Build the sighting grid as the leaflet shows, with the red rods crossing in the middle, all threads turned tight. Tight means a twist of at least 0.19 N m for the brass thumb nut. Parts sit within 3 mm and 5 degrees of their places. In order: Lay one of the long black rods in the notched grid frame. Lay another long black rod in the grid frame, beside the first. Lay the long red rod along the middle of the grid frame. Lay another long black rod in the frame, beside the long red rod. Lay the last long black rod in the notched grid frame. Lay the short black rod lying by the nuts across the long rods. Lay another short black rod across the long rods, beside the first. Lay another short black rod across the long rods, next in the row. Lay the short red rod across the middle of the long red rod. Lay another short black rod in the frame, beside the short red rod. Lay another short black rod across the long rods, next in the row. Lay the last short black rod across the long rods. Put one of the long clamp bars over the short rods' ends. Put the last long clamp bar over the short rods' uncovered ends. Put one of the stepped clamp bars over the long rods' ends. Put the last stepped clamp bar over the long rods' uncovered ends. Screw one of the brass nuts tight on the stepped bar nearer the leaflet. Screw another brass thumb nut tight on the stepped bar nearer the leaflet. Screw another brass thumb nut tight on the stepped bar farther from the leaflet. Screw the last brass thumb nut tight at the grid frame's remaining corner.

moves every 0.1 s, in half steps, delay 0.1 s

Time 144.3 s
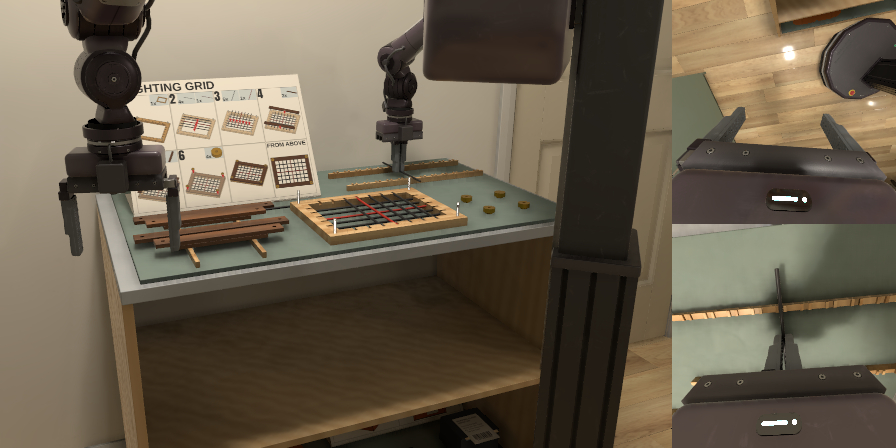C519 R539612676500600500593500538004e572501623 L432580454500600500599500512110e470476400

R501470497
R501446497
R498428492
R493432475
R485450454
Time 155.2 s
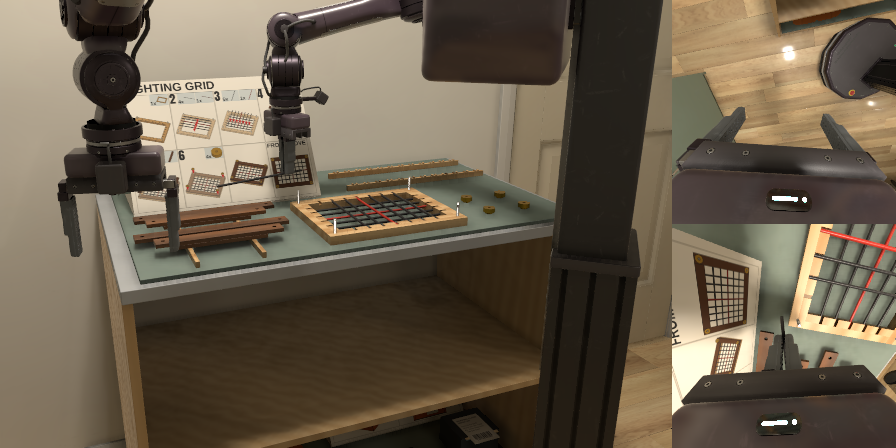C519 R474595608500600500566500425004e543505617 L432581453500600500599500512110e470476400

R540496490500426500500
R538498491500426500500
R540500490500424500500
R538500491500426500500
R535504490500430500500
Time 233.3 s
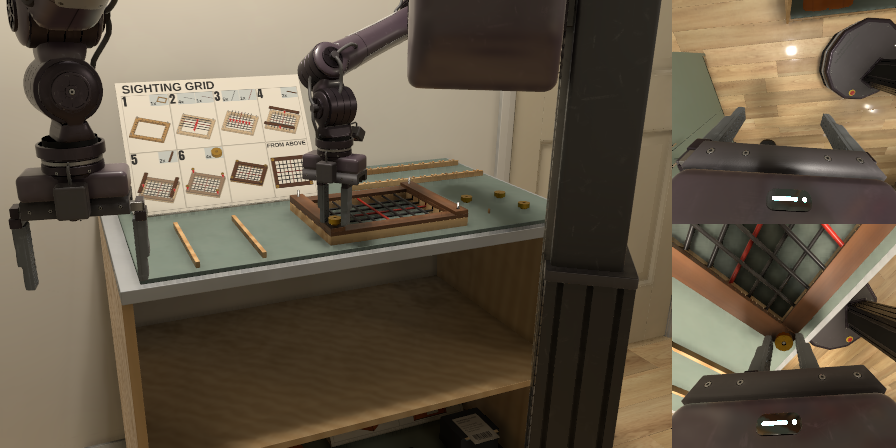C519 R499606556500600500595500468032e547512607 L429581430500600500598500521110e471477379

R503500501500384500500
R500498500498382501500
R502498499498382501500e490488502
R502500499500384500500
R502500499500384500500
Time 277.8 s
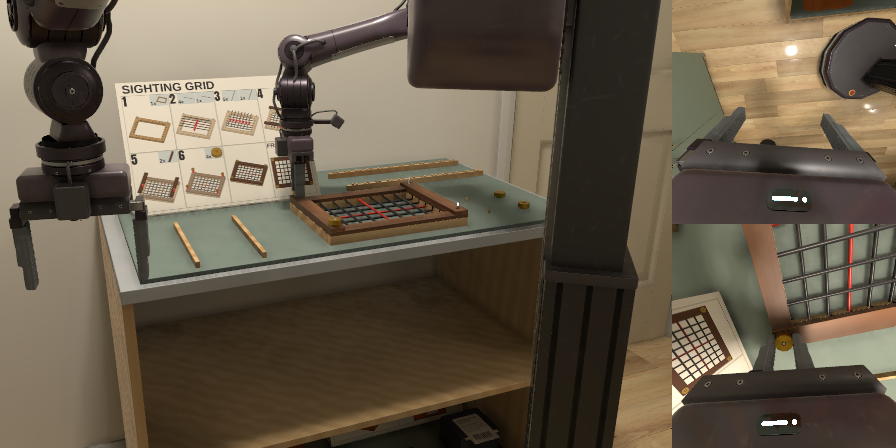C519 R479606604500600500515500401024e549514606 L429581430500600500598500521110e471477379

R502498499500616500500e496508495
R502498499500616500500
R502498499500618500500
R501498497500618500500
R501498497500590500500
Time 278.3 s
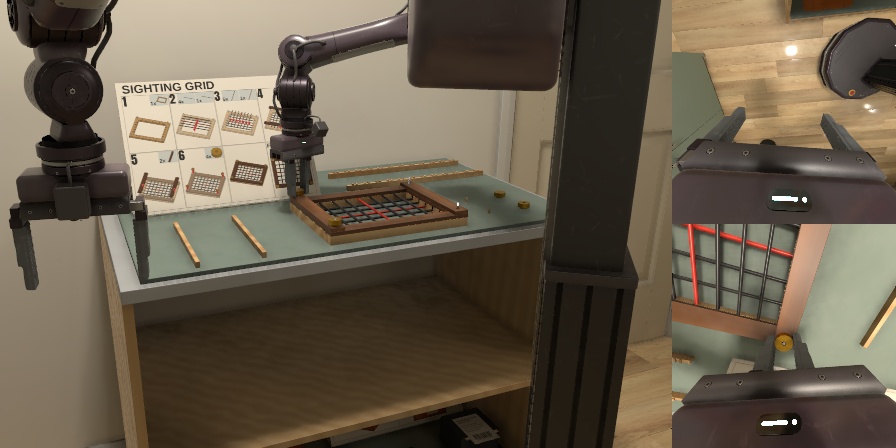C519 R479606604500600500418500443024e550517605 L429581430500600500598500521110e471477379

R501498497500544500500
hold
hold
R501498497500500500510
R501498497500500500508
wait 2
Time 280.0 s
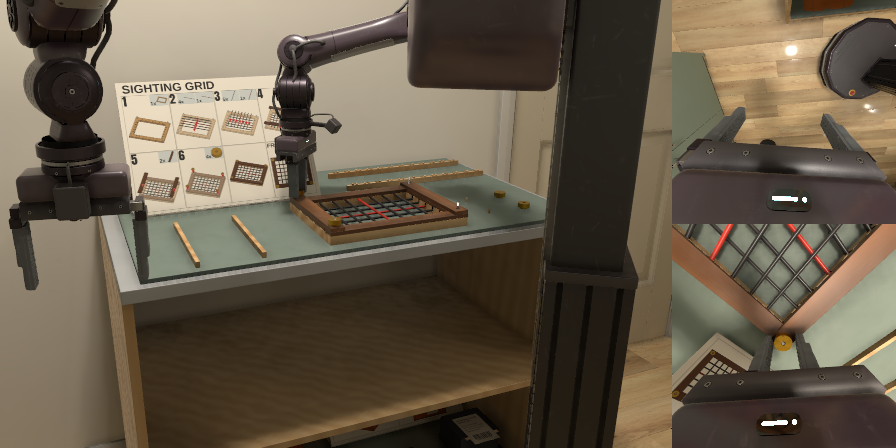C519 R479606604500600500477500403032e549516605 L429581430500600500598500521110e471477379

R502498499500384500500
R502500499500382500500
R502498499500382500500e492484506
R502498499500384500500
R502498499500384500500
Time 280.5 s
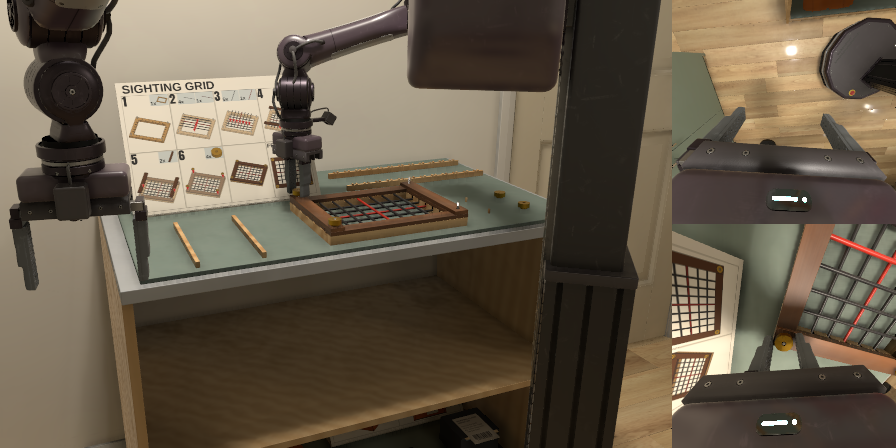C519 R479606604500600500576500436032e548512607 L429581430500600500598500521110e471477379

R504498498498384501500
R504498498498384501500
R502498499501382502500
R502498499501382502500
R502498499500382500500
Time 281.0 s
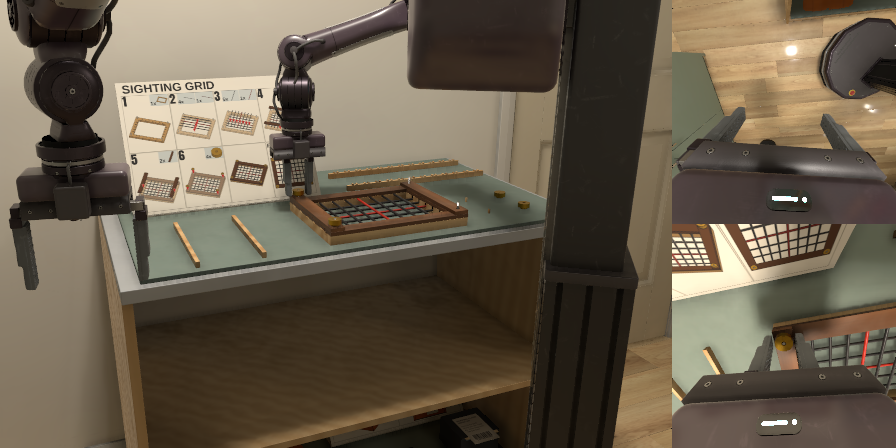C519 R479606604500600500592500539032e547509608 L429581430500600500598500521110e471477379

R502498499500384500500
R499498498500384500500
R502498499500384500500
R502498499501382502500
R504500498500382500500e492486502
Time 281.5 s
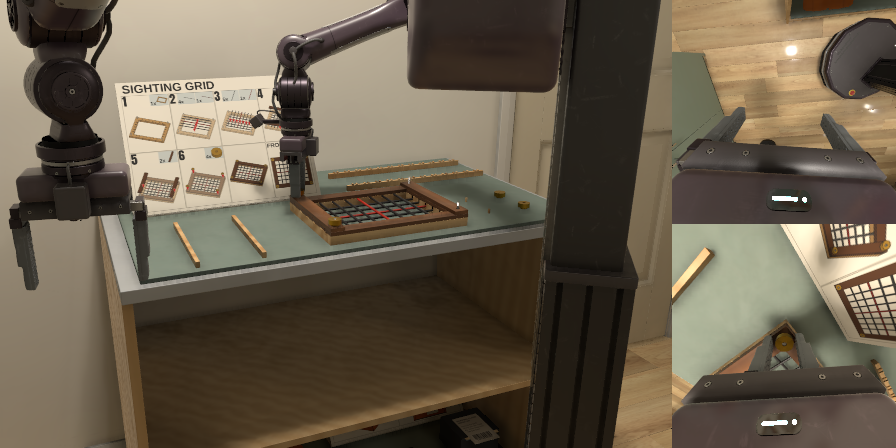C519 R479606604500600500506500600032e546507608 L429581430500600500598500521110e471477379

R502498499500382500500
R500498500500384500500
R502500499500384500500
R501498497500390500468
R502498499500432500500
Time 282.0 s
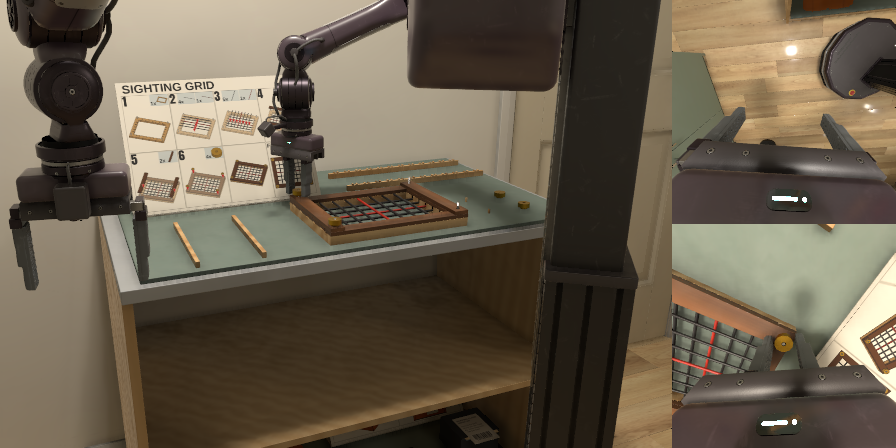C519 R479606604500600500414500551032e545504609 L429581430500600500598500521110e471477379

R504498498500476500500
hold
R502498499
hold
R502498499500508500500
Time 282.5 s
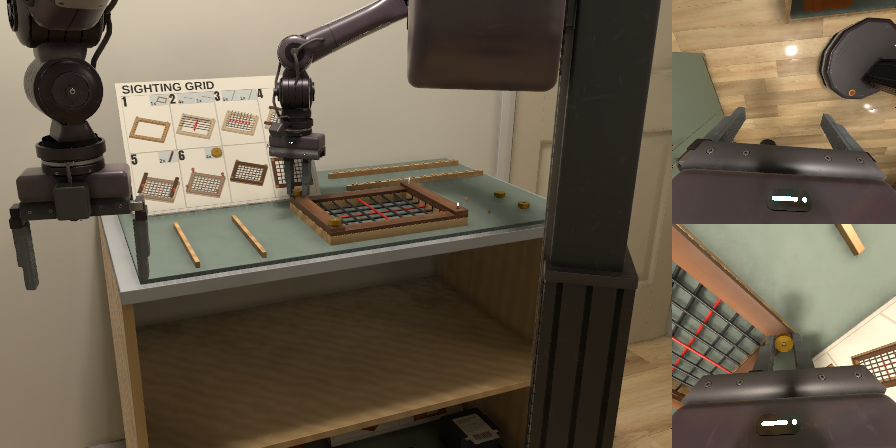C519 R479606604500600500405500532024e545503609 L429581430500600500598500521110e471477379

R502498499500550500500
R502498499500594500500
R502498499500614500500
R502498499500616500500
R502498499500616500500
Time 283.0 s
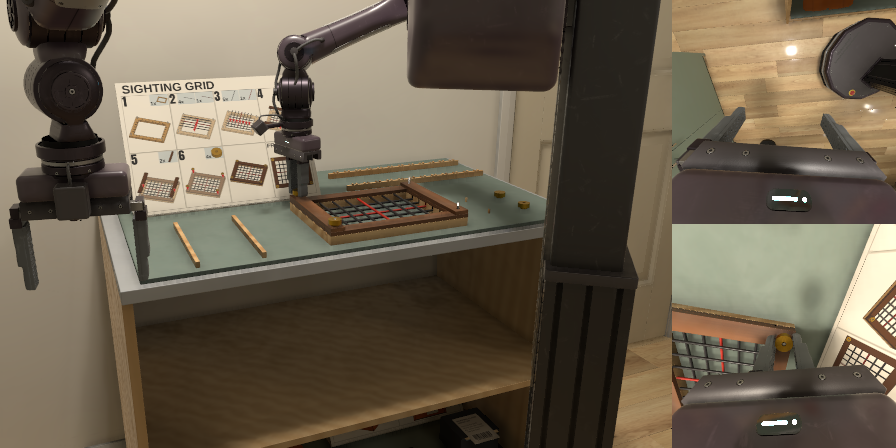C519 R479606604500600500448500585024e546505609 L429581430500600500598500521110e471477379

R502498499500618500500
R502498499500618500500
R502498499500618500500e496506497
R502498499500616500500
R502498499500616500500
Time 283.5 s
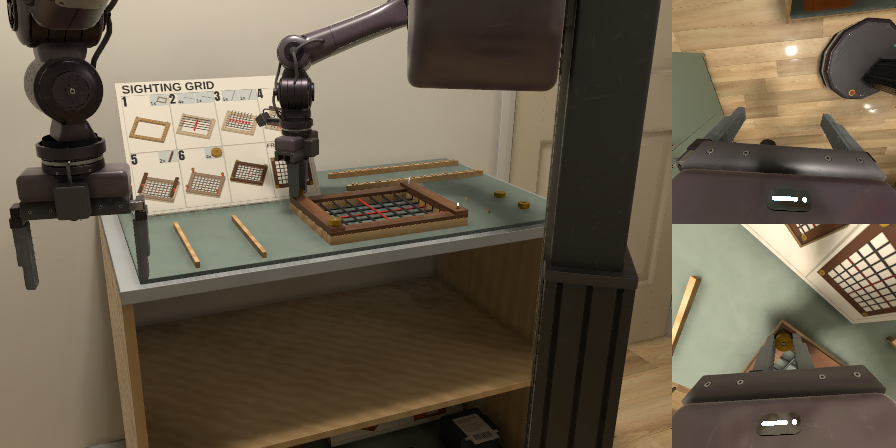C519 R479606604500600500553500585024e546507608 L429580430500600500598500521110e471477379

R501498497500618500500
R501498497500618500500
R501498497500618500500
R501498497500616500500
R501498497500616500500
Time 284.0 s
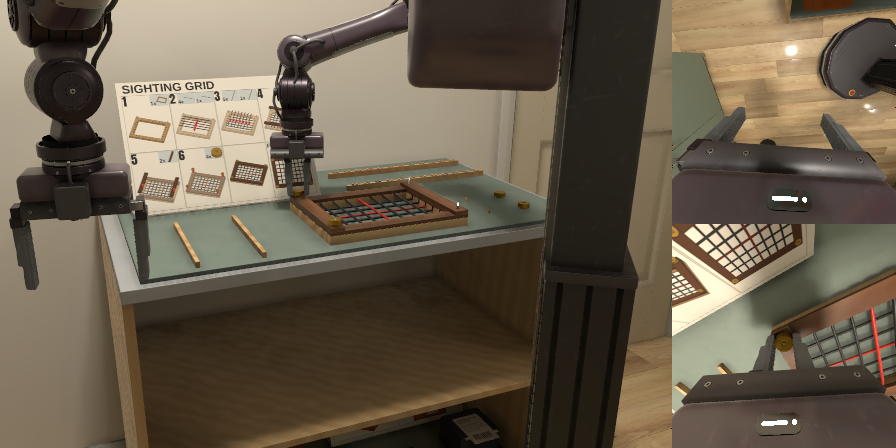C519 R479606604500600500600500490024e548510607 L429580430500600500598500521110e471477379

R501498497500618500500
R501498497500618500500
R501498497500618500500
R501498497500616500500e494508496
R501498497500616500500
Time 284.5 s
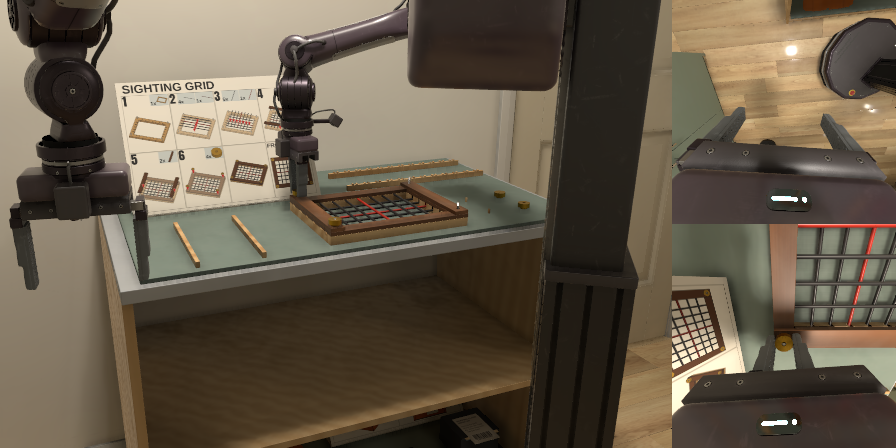C519 R479606604500600500536500407024e549513606 L429580430500600500598500521110e471477379

R501498497500618500500
R501498497500618500500
R502498499500618500500
R502498499500618500500
R502498499500618500500
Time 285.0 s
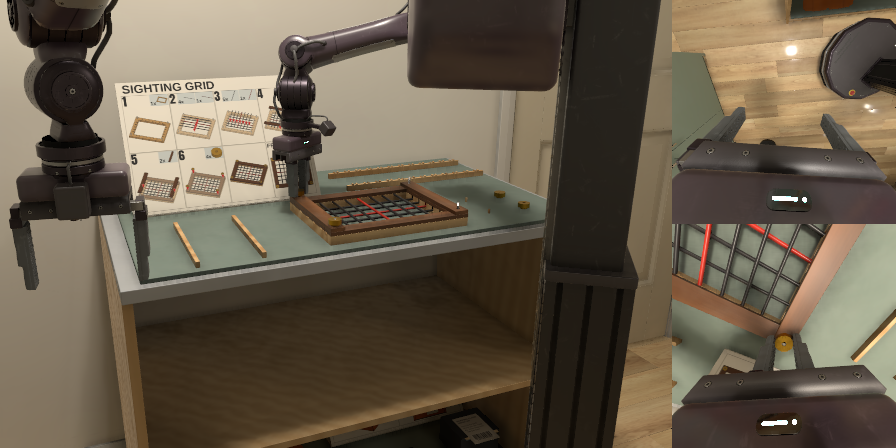C519 R479606604500600500432500426024e550516605 L429581430500600500598500521110e471477379

R502498499500608500500
R502498499500568500500
R502498499500524500500
R502498499500504500500
hold
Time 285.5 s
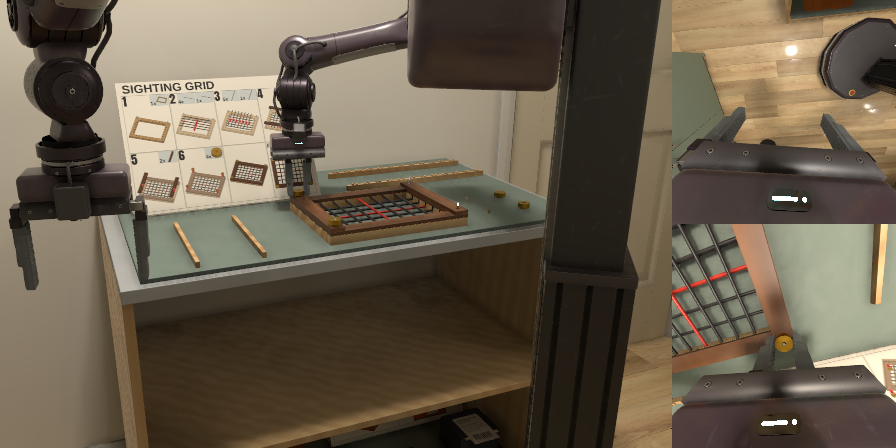C519 R479606604500600500402500481024e550519604 L429581430500600500598500521110e471477379

R502498499500500500510
R502498499500500500508
hold
hold
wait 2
R502498499500492500500
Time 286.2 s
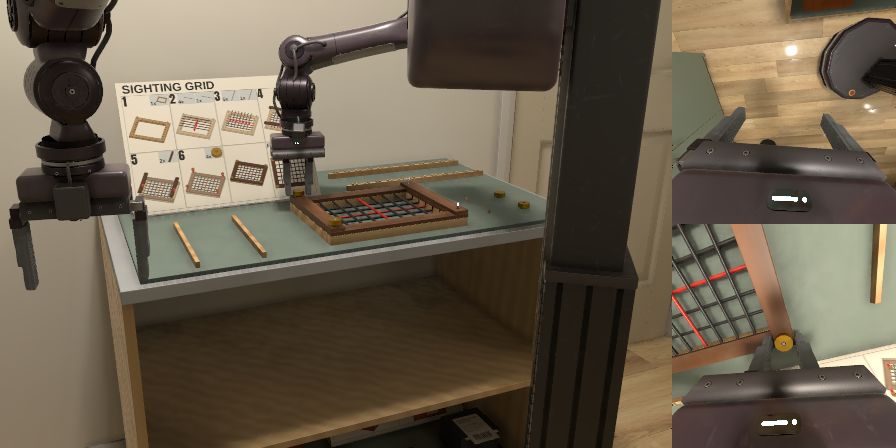C519 R479606604500600500402500481032e550519604 L429581430500600500598500521110e471477379

R502498499500454500500
R502500499500414500500
R501500497500396500500
R501498497500394500500
R502498499500394500500e492484506
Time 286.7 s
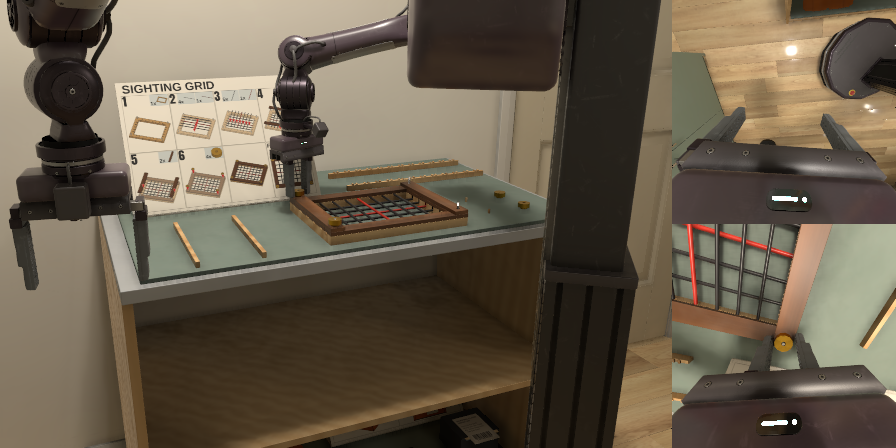C519 R479607604500600500433500426032e550517605 L429581430500600500598500521110e471477379

R503498501500392500500
R503498501500392500500
R503498496500392500500
R503498496500392500500
R502498499500394500500
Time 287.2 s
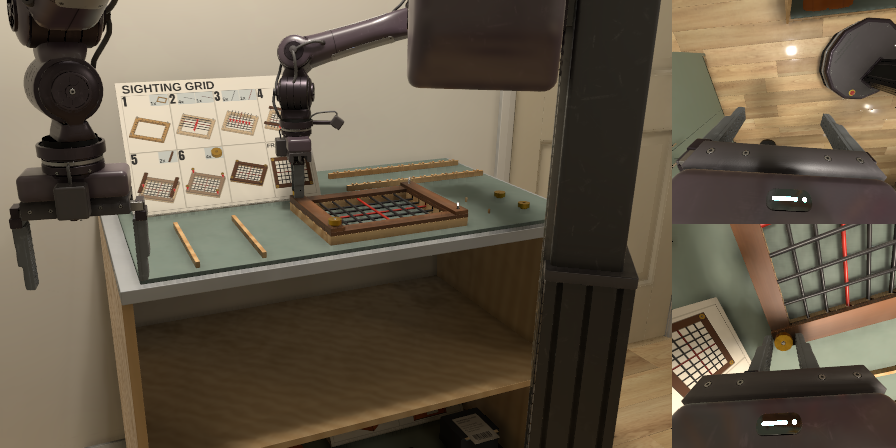C519 R479606604500600500528500404032e549514606 L429581430500600500598500521110e471477379

R501498502500394500500
R503498501500392500500
R502498499501392502500
R502498499501392502500
R501498497500394500500
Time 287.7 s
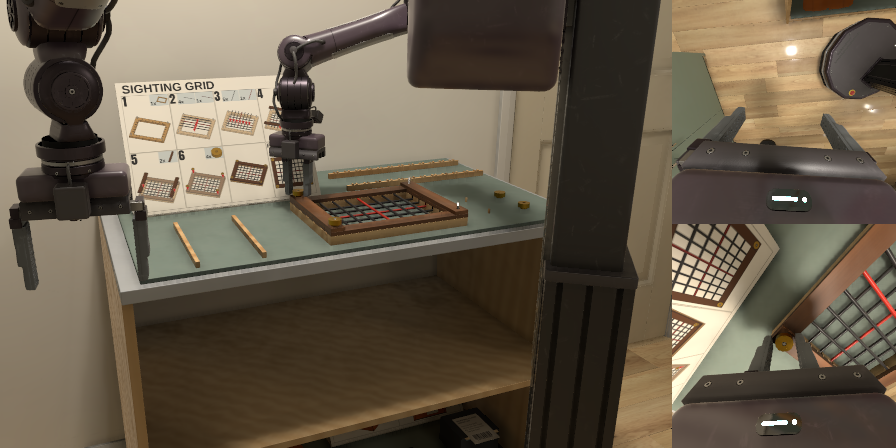C519 R479606604500600500596500473032e548511607 L429581430500600500598500521110e471477379

R501498497500394500500
R502500499500392500500
R502498499500400500500
R504498498500438500500
R502498499500478500500
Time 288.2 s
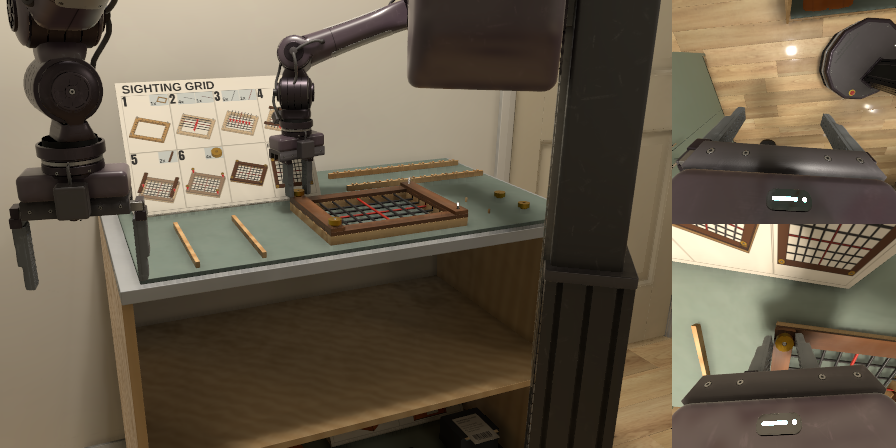C519 R479606604500600500578500562032e547509608 L429581430500600500598500521110e471477379

hold
R502498499500500500468
hold
hold
hold
hold
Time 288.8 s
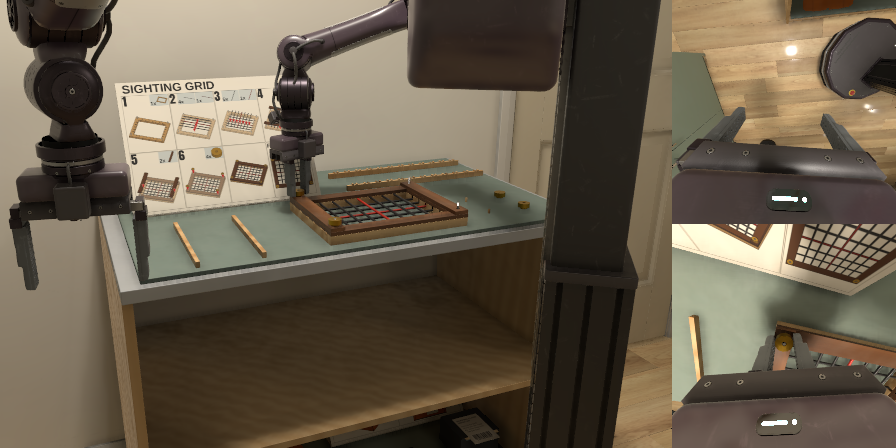C519 R479606604500600500576500565025e547509608 L429581430500600500598500521110e471477379

hold
R502498499500508500500
R502498499500546500500
R502498499500584500500e497502499
R502498499500602500500
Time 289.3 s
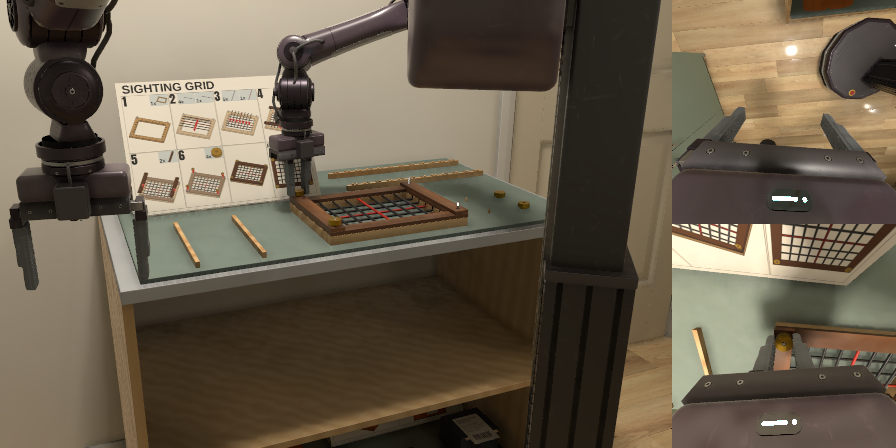C519 R479606604500600500589500546024e547509608 L429581430500600500598500521110e471477379

R502498499500606500500
R501498497500606500500
R501498497500606500500
R501498497500606500500
R501498497500608500500
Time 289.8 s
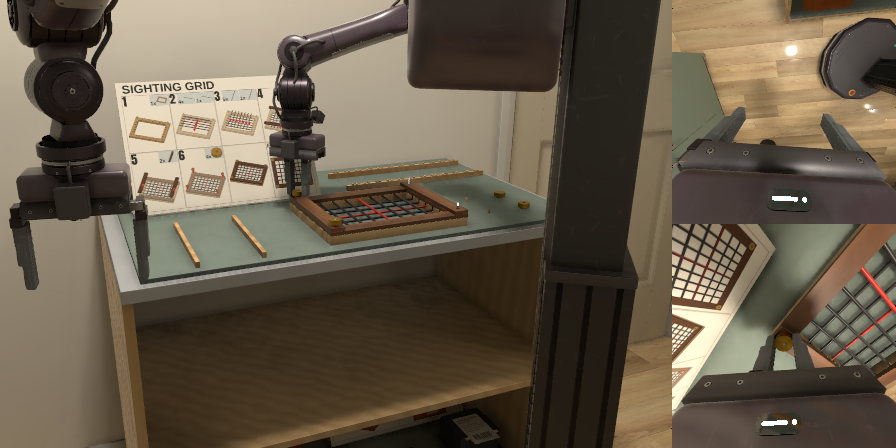C519 R479606604500600500587500450024e548511607 L429580430500600500598500521110e471477379

R501498497500608500500
R501498497500606500500
R502498499500606500500
R502498499500606500500
R502498499500606500500
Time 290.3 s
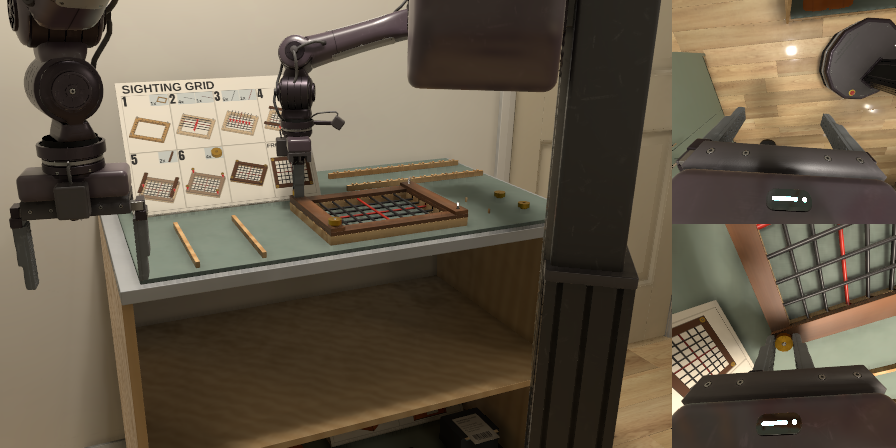C519 R479606604500600500505500400024e549514606 L429580430500600500598500521110e471477379

R502498499500608500500e496508495
R502498499500608500500
R502498499500602500500
R504498498500564500500
R501498497500524500500
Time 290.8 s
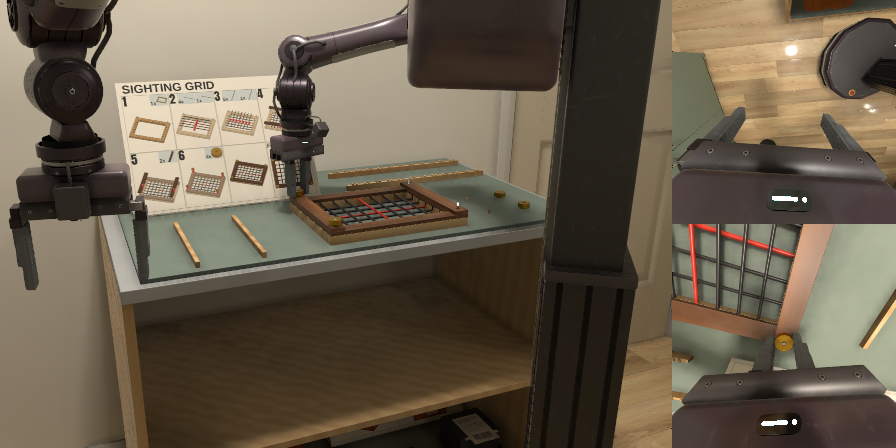C519 R479606604500600500422500437025e550517605 L429581430500600500598500521110e471477379

hold
hold
hold
R502498499
R502498499500500500511
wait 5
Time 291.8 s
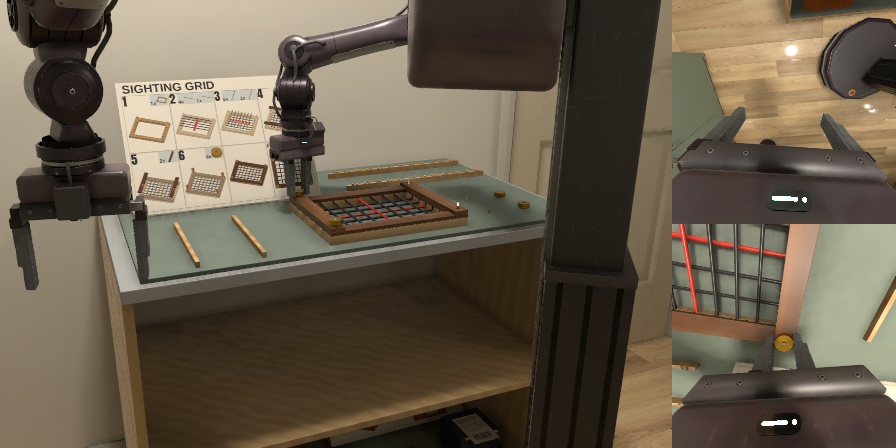C519 R479606604500600500420500440033e550517605 L429581430500600500598500521110e471477379

R502492499
R502480499
R511466499501494502500e504472514
R527456501500480500500e515450522
R549460501500460500503e534446521
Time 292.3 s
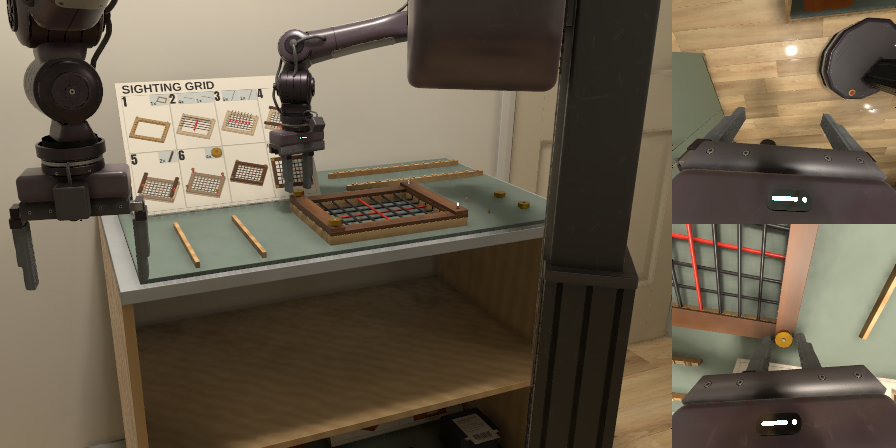C519 R479603604500600500421500439036e551514606 L429581430500600500598500521110e471477379

R572478502500442500500
R591494501500426500500
R602498501500416500500
R606498501500410500500
R607498503499408498500
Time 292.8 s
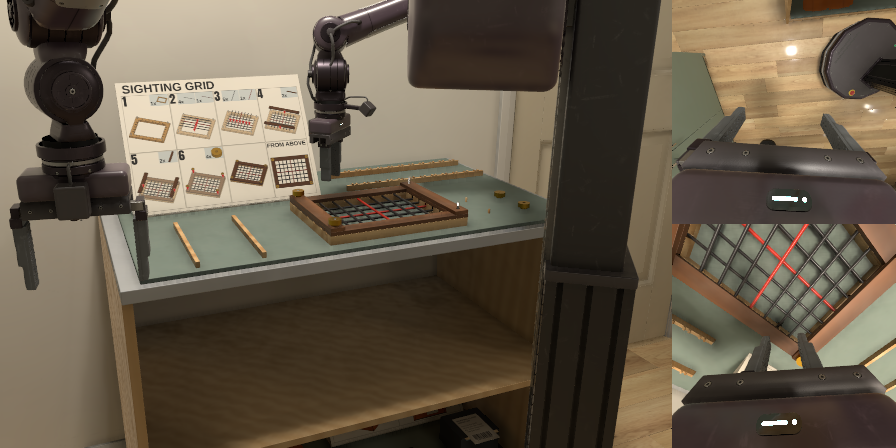C519 R499597605500600501467500405039e567497611 L429580430500600500598500521110e471477379

R605498503499408498500
R605500502498410501500
R606500501498410501500
R607498503500408500500
R607498503500408500500e522432476
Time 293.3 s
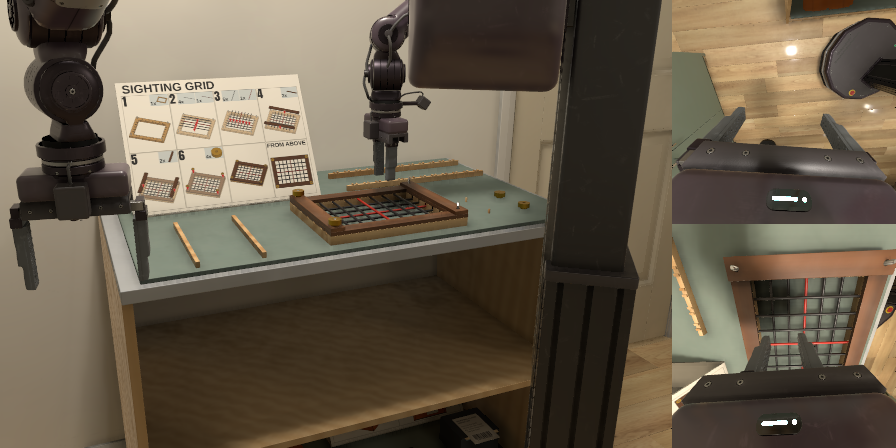C519 R528597606500600500551500414039e581474608 L429581430500600500598500521110e471477379

R607498503500408500500
R605498502501408502500
R606498501501408502500
R607500503500408500500
R605500503500408500500
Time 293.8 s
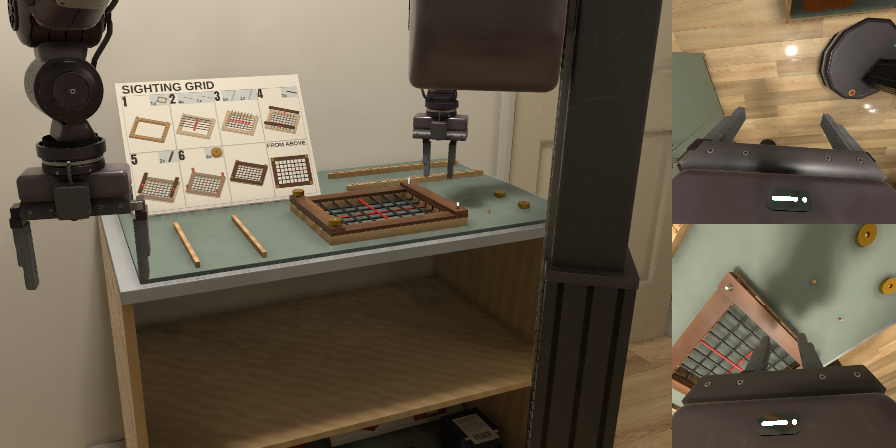C519 R557597607500600500599500483039e583456602 L429580430500600500598500521110e471477380

R605500503500410500500
R607498503500410500500
R602498501500410500500
R598500502501414502500
R587504501501426502500e497522512
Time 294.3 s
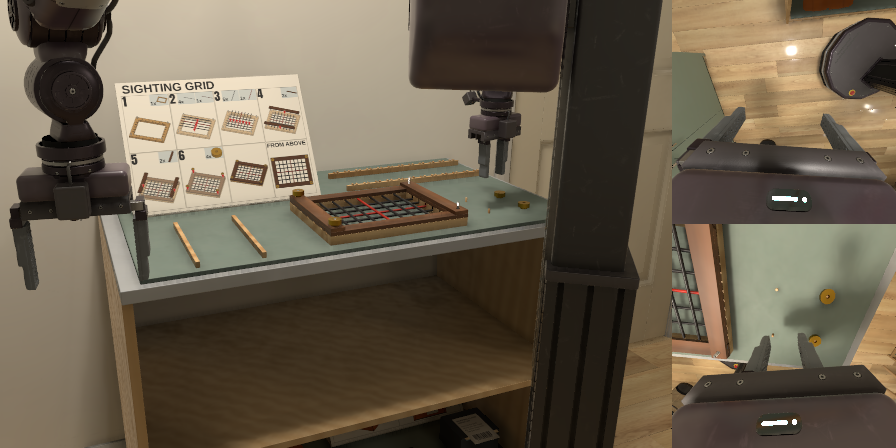C519 R586597608500600500578500563039e578452601 L429580430500600500598500521110e471477380

R569510501500440500500
R547518500500458500500
R523522498500480500500
R508518498500494500500
R504510498
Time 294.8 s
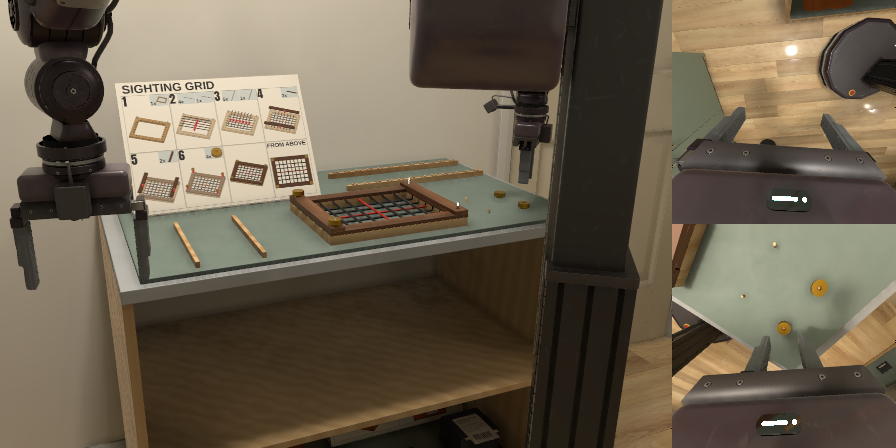C519 R602601608500600500540500592039e578460605 L429580430500600500598500521110e471477380

hold
hold
hold
hold
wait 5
R501512497
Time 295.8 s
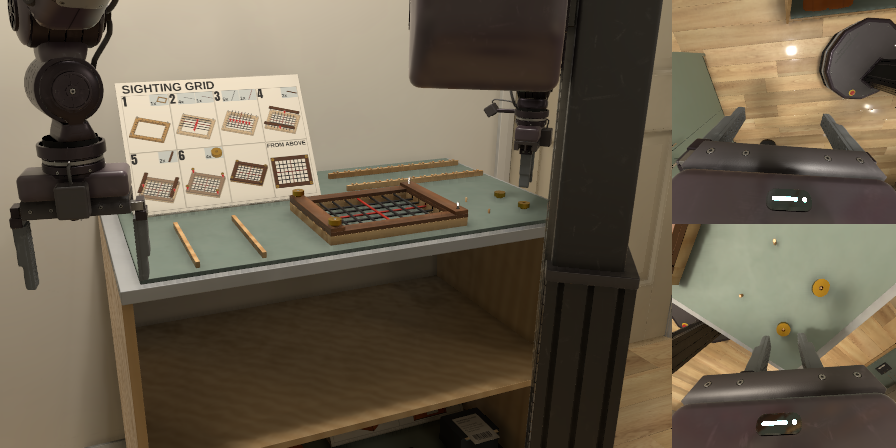C519 R602602608500600500539500592039e578461605 L429580430500600500598500521110e471477380

R501526497
R501542497502498499500
R502552499
R501544497
R501528497
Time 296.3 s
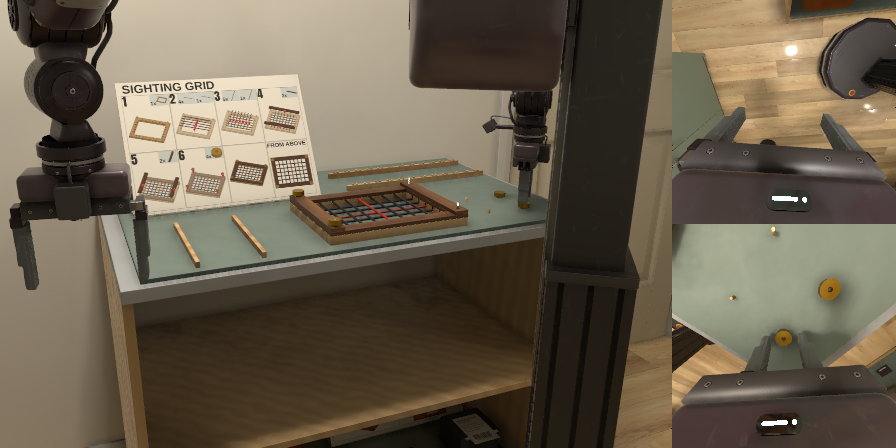C519 R602612608500600500538500592039e579469607 L429580430500600500598500521110e471477380

R501512497
R501504497
hold
R501498497500500500461
hold
hold
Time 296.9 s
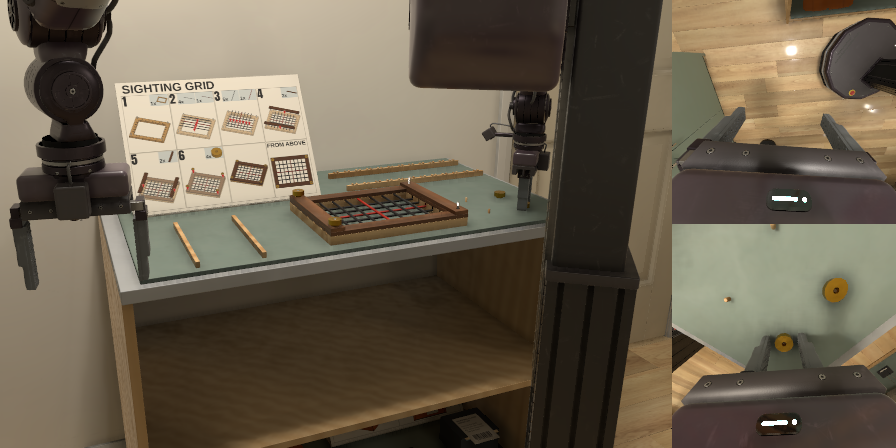C519 R602615608500600500538500592039e579473608 L429581430500600500598500521110e471477380

hold
hold
hold
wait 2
R502488499
R502474499
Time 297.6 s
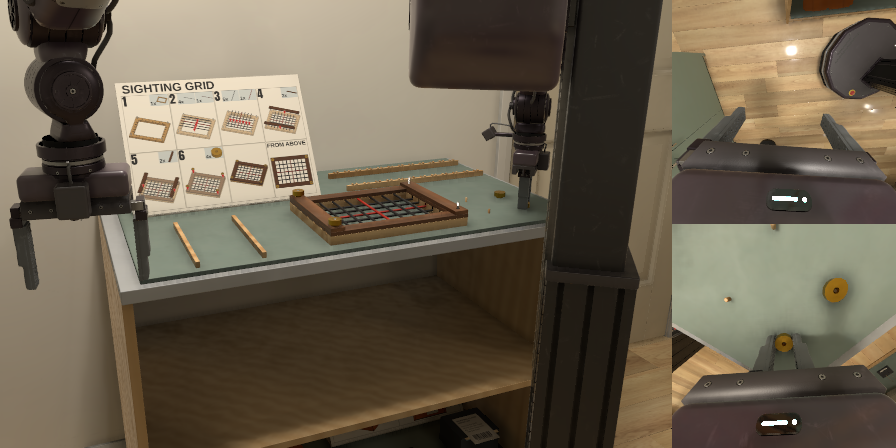C519 R602615608500600500538500592024e579473608 L429580430500600500598500521110e471477380

R502452499
R500434496
R491428491500492500500
R482436484500482500500
R463458473500466500500
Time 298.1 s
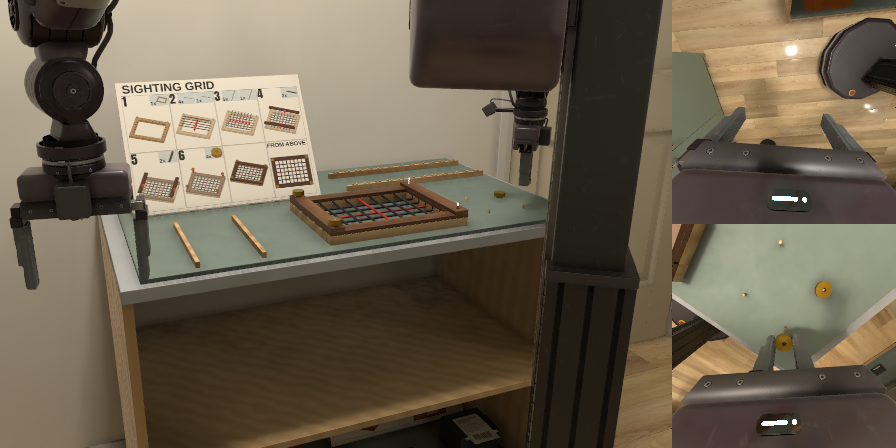C519 R601600607501600501534499594024e577460605 L429580430500600500598500521110e471477380

R447480463498450501500
R432492455498436501500e488480493
R423498450500430500500
R421500449500428500500
R428500450500432500500
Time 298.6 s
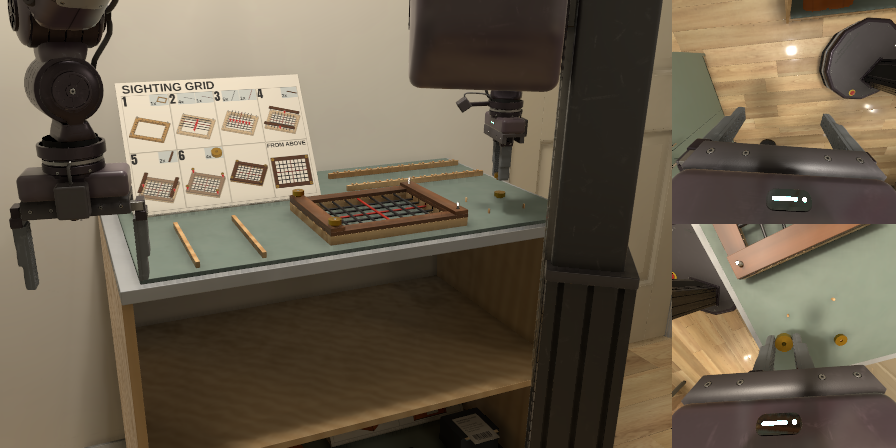C519 R583596596501600500481500598024e573452603 L429581430500600500598500521110e471477380

R441502459500444500500
R457504469498458501500
R475510481499476503500
R489514492501490502500
R496512497500496500500
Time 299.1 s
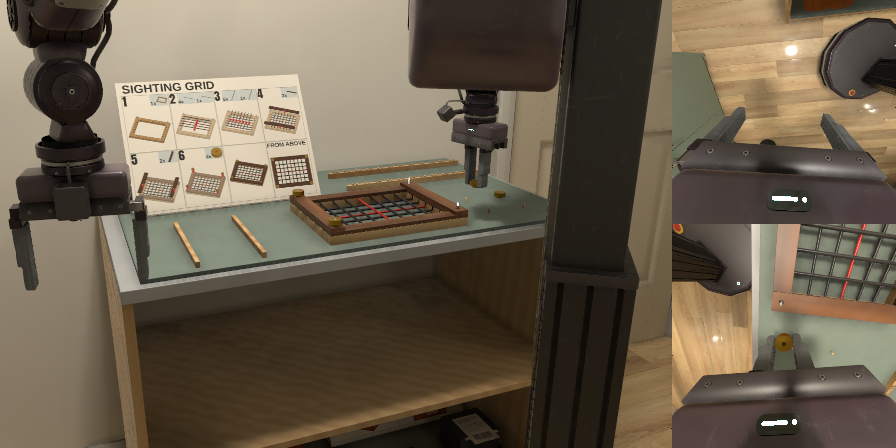C519 R571597588500600500444500583024e571453604 L429581430500600500598500521110e471477380

hold
hold
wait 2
R504500498
hold
hold
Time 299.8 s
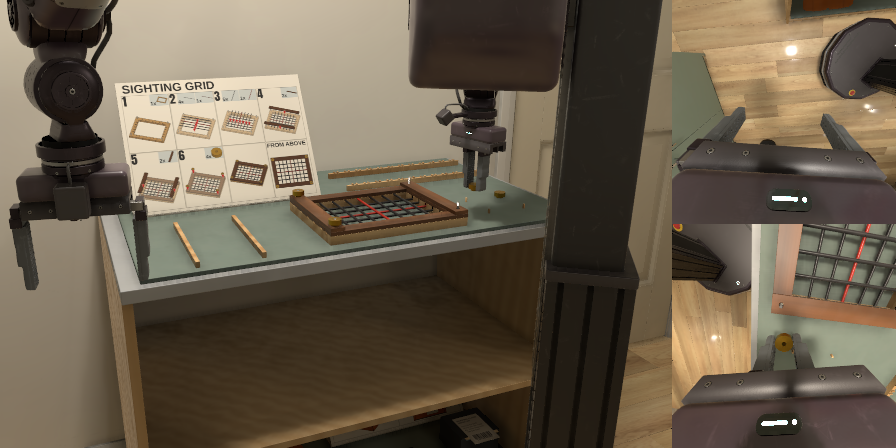C519 R570599588500600500443500582024e571455604 L429581430500600500598500521110e471477380

hold
R496500495500496500500
R489500492500490500500
R482502484500484500500
R474504477500478500500
R470506474500474500500
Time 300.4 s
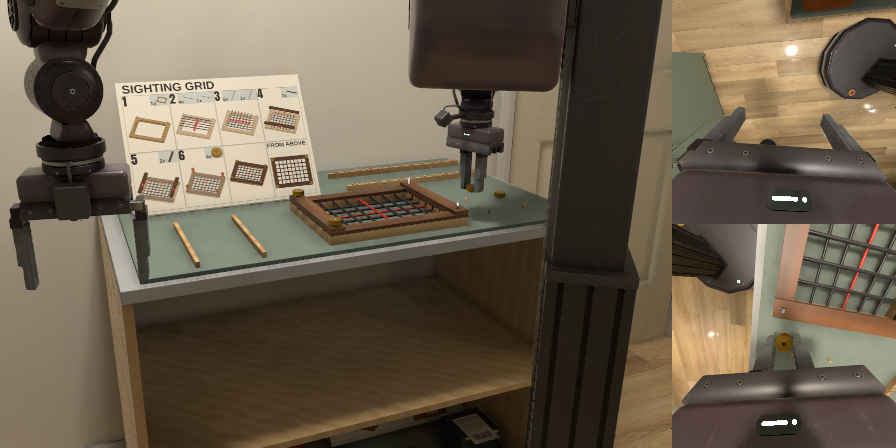C519 R568599586500600500437500578024e571456605 L429581430500600500598500521110e471477380

R469506477501474502500
R479508483501482502500
R491510491500490500500
R498508496
R501506497
